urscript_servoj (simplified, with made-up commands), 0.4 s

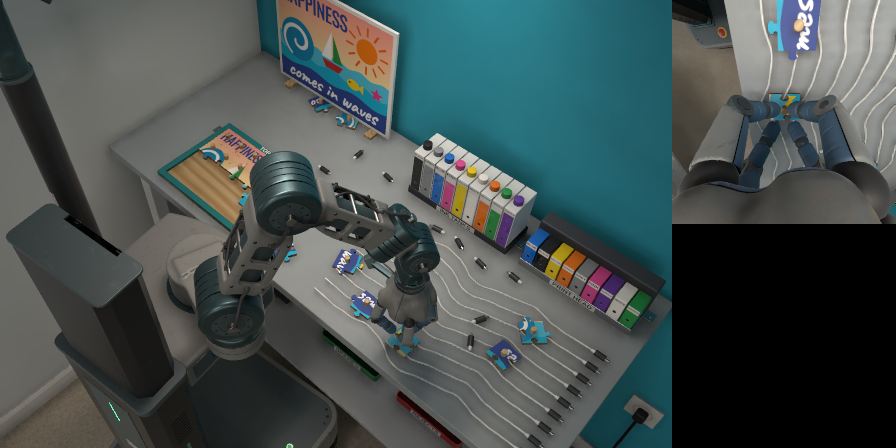R joints 115 -73 17 122 -1 42 10, 234 -365 61, 0 1 -100, 62 -78 -1, 22, tips 0 -20 157, 20 0 158, 0 20 158, -20 0 157. Torso joints 561. Base. Camera -429 -682 1270, 51 37 -77, 60 -80 1
servoj([2.0080, -1.2800, 0.2922, 2.1240, -0.0102, 0.7318, 0.1795])
rq_move(220)
set_thumb([0.000, -0.020, 0.157])
set_index([0.020, 0.000, 0.158])
set_middle([0.000, 0.020, 0.158])
set_ring([-0.020, 0.000, 0.157])
set_torso([0.561])
set_base([0.000, 0.000, 0.0000])

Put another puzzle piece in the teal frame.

servoj([2.0059, -1.2731, 0.3030, 2.1188, -0.0028, 0.7206, 0.1700])
set_base([0.000, 0.000, 0.0003])
